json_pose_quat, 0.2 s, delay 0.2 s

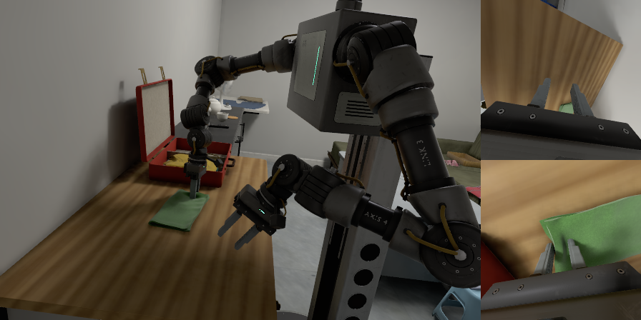R 422 -199 16, 3 14 -99, 24 96 14, 28. L 322 251 119, 57 -9 -82, 81 -12 57, 40. Base. Camera 398 898 520, -11 -94 -31, -99 9 10
{"right": {"position": [0.422, -0.199, 0.016], "rotation": [0.008, 0.123, 0.990, 0.070], "gripper": 0.028}, "left": {"position": [0.322, 0.251, 0.119], "rotation": [0.228, 0.724, 0.621, 0.196], "gripper": 0.040}, "base": [0.000, 0.000, 0.000]}

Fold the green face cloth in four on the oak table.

{"right": {"position": [0.423, -0.195, 0.014], "rotation": [0.009, 0.123, 0.990, 0.067], "gripper": 0.021}, "left": {"position": [0.322, 0.250, 0.119]}}
